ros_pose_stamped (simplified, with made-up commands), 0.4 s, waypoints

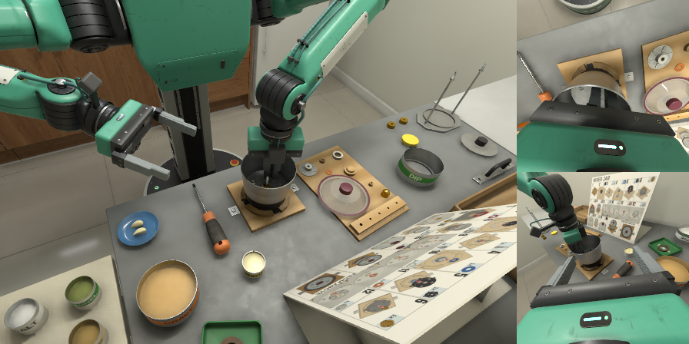R 507 -168 183, 63 73 -26, 76 -65 0, 110. L 537 24 62, 0 -1 -100, 40 92 0, 8. Base. Camera 906 -230 550, -58 35 -74, 46 89 6
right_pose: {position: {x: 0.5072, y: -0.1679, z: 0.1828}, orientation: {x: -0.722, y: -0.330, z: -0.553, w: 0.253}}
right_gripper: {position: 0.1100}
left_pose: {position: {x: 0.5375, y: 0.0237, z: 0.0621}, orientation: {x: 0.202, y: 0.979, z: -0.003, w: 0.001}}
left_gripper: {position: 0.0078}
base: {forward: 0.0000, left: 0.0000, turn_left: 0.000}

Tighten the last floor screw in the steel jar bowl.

right_pose: {position: {x: 0.5072, y: -0.1680, z: 0.1828}, orientation: {x: -0.722, y: -0.330, z: -0.553, w: 0.253}}
left_pose: {position: {x: 0.5375, y: 0.0236, z: 0.0623}, orientation: {x: 0.346, y: 0.938, z: -0.002, w: 0.000}}
left_gripper: {position: 0.0000}
